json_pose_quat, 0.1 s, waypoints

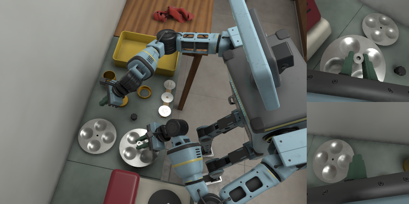R 700 -164 122, 64 -2 -77, -2 -100 2, 0. L 561 53 104, 70 -4 -71, -5 -100 0, 21. Base. Camera 627 397 1107, -14 -47 -87, -98 18 6
{"right": {"position": [0.700, -0.164, 0.122], "rotation": [0.010, 0.940, -0.005, 0.341], "gripper": 0.000}, "left": {"position": [0.561, 0.053, 0.104], "rotation": [0.012, 0.924, -0.024, 0.381], "gripper": 0.021}, "base": [0.000, 0.000, 0.000]}

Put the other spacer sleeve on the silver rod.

{"right": {"position": [0.700, -0.163, 0.122]}, "left": {"position": [0.561, 0.053, 0.101], "rotation": [0.013, 0.924, -0.025, 0.381], "gripper": 0.010}}
